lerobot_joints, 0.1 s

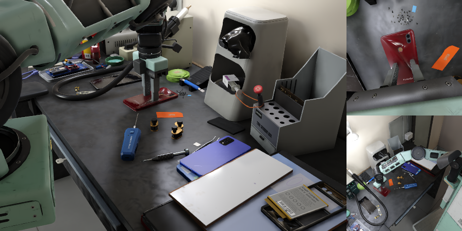R joints -41 83 47 48 -54 64 58, 585 456 21, 0 1 -100, 34 -94 -1, 32. Torso joints 680. Camera 339 -527 493, 27 84 -47, 95 -31 0
{"j1.pos": -41.1, "j2.pos": 83.4, "j3.pos": 47.1, "j4.pos": 48.1, "j5.pos": -53.5, "j6.pos": 64.5, "j7.pos": 58.3, "grip.pos": 29, "t1.pos": 679.9}

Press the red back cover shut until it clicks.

{"j1.pos": -41.5, "j2.pos": 84.8, "j3.pos": 46.7, "j4.pos": 47.0, "j5.pos": -53.6, "j6.pos": 63.8, "j7.pos": 57.8, "grip.pos": 29, "t1.pos": 679.2}
